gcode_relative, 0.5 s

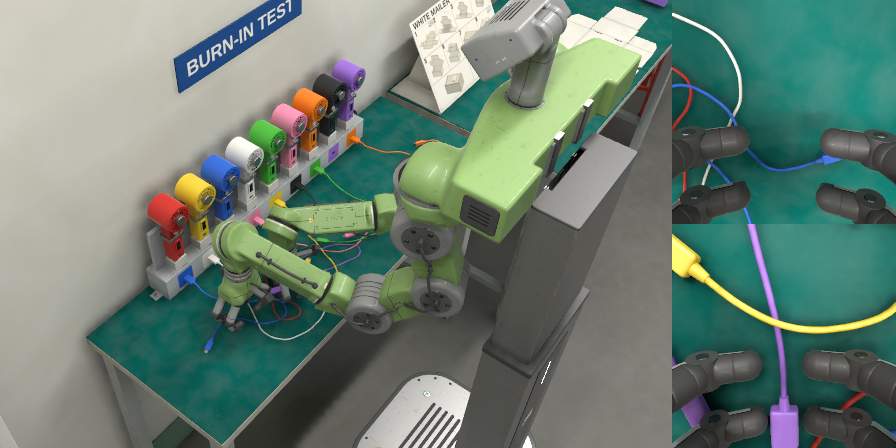R 456 156 -2, 2 -4 -100, -88 48 -4, 21, tips 19 -19 131, 18 18 130, -18 19 130, -18 -18 130. L 426 339 110, 0 0 -100, 0 100 0, 38, tips 18 27 131, 18 -27 131, -18 -27 130, -18 27 130. Base. Camera -344 1065 1531, 40 -55 -73, -79 -61 3

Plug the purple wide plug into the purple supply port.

T1 G91 G1 X0.5 Y-0.3 Z-0.8 A0.0 B0.0 C0.0 S3.8
T1 M100 (thumb) 0.0 5.3 -2.5
T1 M100 (index) 0.0 -11.1 -4.5
T1 M100 (middle) 0.0 -11.8 -4.9
T1 M100 (ring) 0.0 11.2 -5.0
T2 G91 G1 X0.1 Y0.0 Z0.0 A0.0 B0.0 C0.0 S38.4
